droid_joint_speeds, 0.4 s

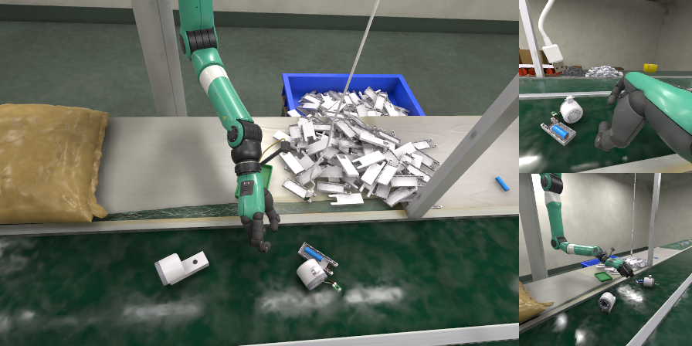R joints 26 -6 94 -31 -27 70, 606 -279 819, 62 -8 -78, 32 -88 35, 29, tips 24 24 134, 25 92 135, 9 54 93. Camera 766 -595 1532, -35 50 -79, 76 64 7

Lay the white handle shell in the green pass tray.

[-0.29, 0.20, -0.25, -0.07, -0.33, 0.69, 0.76, 0.000, 0.000, 0.000, 0.000, 0.000, 0.000, 0.000, 0.000, 0.000]
